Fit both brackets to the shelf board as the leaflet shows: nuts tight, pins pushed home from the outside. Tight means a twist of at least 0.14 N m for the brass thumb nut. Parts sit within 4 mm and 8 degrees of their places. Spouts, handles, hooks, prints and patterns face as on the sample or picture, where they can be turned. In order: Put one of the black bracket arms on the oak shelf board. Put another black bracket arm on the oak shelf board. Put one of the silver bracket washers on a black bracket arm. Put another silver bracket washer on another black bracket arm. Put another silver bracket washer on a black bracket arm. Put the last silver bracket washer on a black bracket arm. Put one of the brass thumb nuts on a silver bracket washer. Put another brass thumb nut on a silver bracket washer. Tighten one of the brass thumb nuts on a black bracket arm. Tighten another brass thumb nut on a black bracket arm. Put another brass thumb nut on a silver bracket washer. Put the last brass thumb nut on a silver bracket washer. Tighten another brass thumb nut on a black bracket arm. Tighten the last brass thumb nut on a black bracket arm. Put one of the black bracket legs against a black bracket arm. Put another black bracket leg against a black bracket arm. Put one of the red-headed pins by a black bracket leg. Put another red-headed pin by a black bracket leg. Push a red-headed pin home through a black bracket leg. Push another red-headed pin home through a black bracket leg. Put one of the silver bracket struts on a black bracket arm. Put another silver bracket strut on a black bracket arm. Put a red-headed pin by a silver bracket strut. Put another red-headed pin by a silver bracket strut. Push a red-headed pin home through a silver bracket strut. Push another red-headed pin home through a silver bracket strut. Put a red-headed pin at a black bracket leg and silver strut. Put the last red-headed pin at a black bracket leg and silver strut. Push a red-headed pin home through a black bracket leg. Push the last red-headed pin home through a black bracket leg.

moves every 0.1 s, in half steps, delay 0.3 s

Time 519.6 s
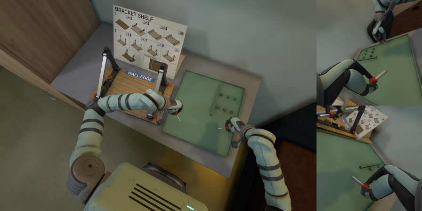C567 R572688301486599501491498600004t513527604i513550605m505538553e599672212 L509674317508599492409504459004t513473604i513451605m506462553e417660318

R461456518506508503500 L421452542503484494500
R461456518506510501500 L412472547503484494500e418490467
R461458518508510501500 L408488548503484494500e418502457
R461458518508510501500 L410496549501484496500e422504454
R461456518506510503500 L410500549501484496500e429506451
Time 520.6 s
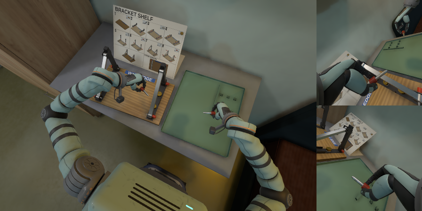C567 R550666313484598515510487599004t513527604i513550605m505538553e594664231 L469653339519598499425514435004t513473604i513451605m506462552e380646304

R472468512506506503500 L408500548503484496500e484530471
R478472509504506503500 L410500547501484496500
R483478505 L414500545501484496500
R487484504502502500500 L423502541503486496500
R493488503502502500500 L441502529502488498500
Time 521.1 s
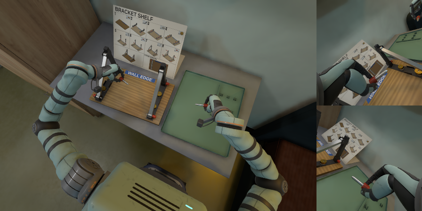C567 R541656318484596522518481597004t513527604i513550605m505538553e590658241 L444653353524597504436519426004t513473604i513451605m506462552e372653293

R496490499502502500500 L461500518500492500500
R498494498 L480498511500496500500
L491498505
hold
hold
